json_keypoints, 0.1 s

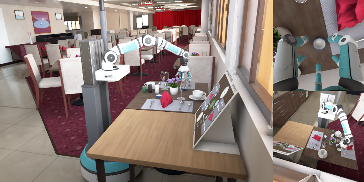R 656 395 101, 0 0 -100, 95 31 0, 94, tips 0 -55 147, 52 -17 147, 32 44 146, -32 44 147, -52 -17 147. Base. Camera 810 -1712 659, -28 91 -30, 96 28 -4
{"arm": {"points": [655.7, 395.2, 221.3, 601.8, 377.2, 101.3, 709.7, 413.0, 101.3], "thumb": [0.0, -55.4, 146.5], "index": [52.0, -16.7, 146.7], "middle": [32.0, 44.3, 146.4], "ring": [-32.0, 44.1, 146.8], "little": [-52.1, -16.9, 146.9]}, "base": [0.0, 0.0, 0.000]}

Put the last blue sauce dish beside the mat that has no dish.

{"arm": {"points": [641.2, 385.7, 273.9, 579.1, 364.9, 154.2, 702.5, 405.8, 153.7], "thumb": [0.0, -62.9, 146.5], "index": [59.7, -19.6, 146.6], "middle": [36.9, 51.4, 146.4], "ring": [-36.9, 51.2, 146.7], "little": [-59.7, -19.6, 146.9]}, "base": [-0.1, -0.2, 0.000]}
